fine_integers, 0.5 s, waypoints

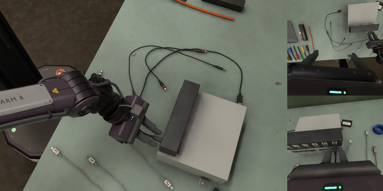R 608 -47 97, 70 12 -71, 17 -99 0, 23. L 536 238 364, 0 0 -100, 0 -100 0, 110. Camera 695 -256 849, -21 36 -91, 86 51 1
60791,-4652,9695,-28362,-2370,-11771,2307,53577,23797,36420,31404,-6,-2,11000

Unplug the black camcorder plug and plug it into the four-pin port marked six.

60460,-4787,10362,-28358,-2356,-11791,2820,53561,23769,36419,31410,-1,14,11000
